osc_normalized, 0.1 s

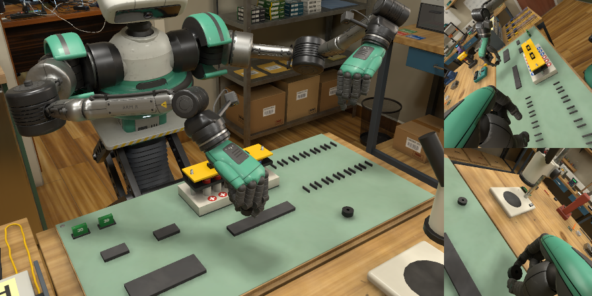R 661 -38 986, 0 0 -100, 90 44 0, 8, tips 15 31 124, 15 64 125, 6 43 66, -10 40 58, -21 39 53. L 529 334 1064, 0 1 -100, -20 98 1, 11, tips 15 -29 124, 16 -65 126, 6 -43 74, -10 -40 66, -22 -39 60. Base. Camera 1207 -392 1475, -76 43 -49, 50 87 -3

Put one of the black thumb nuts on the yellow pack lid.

[-0.046, -0.008, 0.063, -0.001, 0.004, 0.168, 1.00, 0.000, 0.000, 0.000, 0.000, 0.000, 0.000, 0.000, 0.000, -0.009, 0.000, 0.000, 0.000, -0.003, 0.006, -0.007, 0.000, 0.000, 0.000, 0.000, 0.000, 0.000, 0.77, 0.000, 0.000, 0.000, 0.000, 0.000, 0.000, 0.000, 0.000, 0.000, 0.000, 0.000, 0.000, 0.000, 0.000, 0.000, 0.000, 0.000, 0.000]
